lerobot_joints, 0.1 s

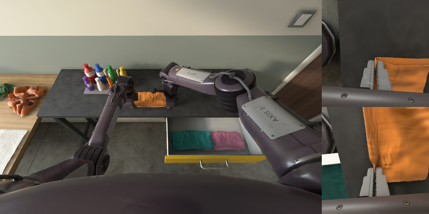R joints 74 -2 -116 38 -59 6 47, 581 -48 864, 6 0 -100, 100 0 6, 3. L joints 25 -1 -6 63 -10 -84 -74, 583 168 864, 6 0 -100, 100 0 6, 5. Torso joints 871. Base. Head 0 57. Camera 122 0 1569, 54 0 -84, 0 -100 0
{"right_j1.pos": 73.8, "right_j2.pos": -2.2, "right_j3.pos": -116.3, "right_j4.pos": 38.2, "right_j5.pos": -58.8, "right_j6.pos": 6.5, "right_j7.pos": 46.8, "right_grip.pos": 3, "left_j1.pos": 24.7, "left_j2.pos": -1.1, "left_j3.pos": -6.1, "left_j4.pos": 63.1, "left_j5.pos": -9.9, "left_j6.pos": -84.0, "left_j7.pos": -74.1, "left_grip.pos": 5, "t1.pos": 871.3, "forward.pos": 0.0, "left.pos": 0.0, "turn_left.pos": 0.0, "pan.pos": 0.0, "tilt.pos": 57.4}

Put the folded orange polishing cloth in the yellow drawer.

{"right_j1.pos": 73.5, "right_j2.pos": -2.4, "right_j3.pos": -116.5, "right_j4.pos": 37.8, "right_j5.pos": -58.2, "right_j6.pos": 6.3, "right_j7.pos": 46.7, "right_grip.pos": 0, "left_j1.pos": 25.1, "left_j2.pos": -1.2, "left_j3.pos": -6.1, "left_j4.pos": 62.3, "left_j5.pos": -9.9, "left_j6.pos": -83.6, "left_j7.pos": -74.1, "left_grip.pos": 6, "t1.pos": 870.8, "forward.pos": 0.2, "left.pos": 0.0, "turn_left.pos": 0.0, "pan.pos": 0.1, "tilt.pos": 57.4}
